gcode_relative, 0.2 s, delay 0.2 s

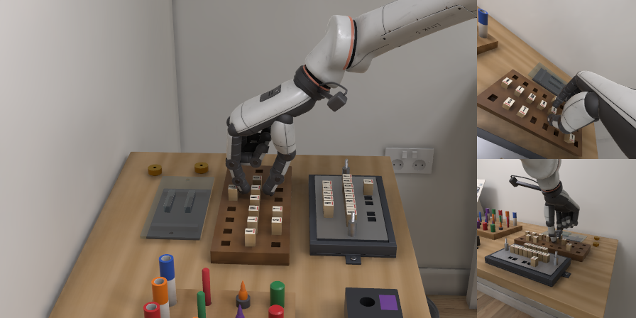R 452 -455 52, 5 -3 -100, 92 -38 5, 7, tips 22 46 176, 22 88 179, 8 61 106, -14 58 94, -30 55 85. Base. Camera 782 586 642, -25 -86 -44, -96 28 -2

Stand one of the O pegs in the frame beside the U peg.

G91 G1 X0.0 Y0.0 Z0.0 A0.0 B0.0 C0.0 S3.6
M100 (thumb) 0.2 2.9 0.0
M100 (index) 0.0 -5.2 0.2
